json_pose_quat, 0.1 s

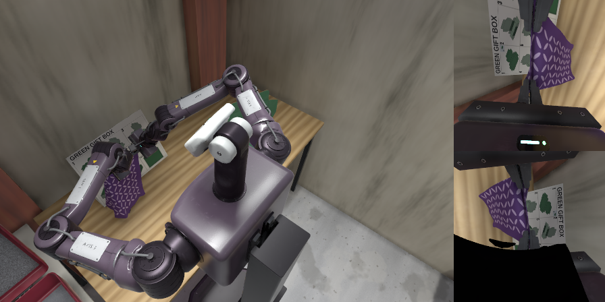R 619 -62 1107, 58 31 -75, 79 1 61, 2. L 615 48 1105, 62 0 -79, -79 0 -62, 2. Base. Camera -177 302 2073, 40 -50 -77, -77 -64 1
{"right": {"position": [0.619, -0.062, 1.107], "rotation": [0.121, 0.623, 0.699, 0.329], "gripper": 0.002}, "left": {"position": [0.615, 0.048, 1.105], "rotation": [0.233, -0.668, 0.668, -0.230], "gripper": 0.002}, "base": [0.000, 0.000, 0.000]}

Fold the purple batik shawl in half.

{"right": {"gripper": 0.004}, "left": {"position": [0.616, 0.049, 1.106], "gripper": 0.000}}
